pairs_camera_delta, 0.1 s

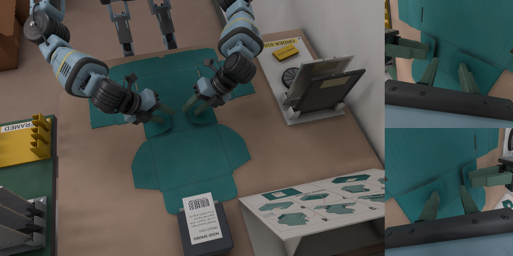R -85 -39 897, 65 23 73, 72 -50 -48, 41. L -2 -58 908, -64 52 57, 73 16 67, 42. Base. Camera 799, 0 -50 -87

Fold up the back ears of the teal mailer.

R: position x=-7 y=-7 z=-16 rotation rx=-0.8 ry=-4.4 rz=+2.5 grip=+1 | L: position x=+6 y=-10 z=-14 rotation rx=+1.7 ry=+4.4 rz=-2.5 grip=+1 | base forward=+0 left=+0 turn_left=+0.0
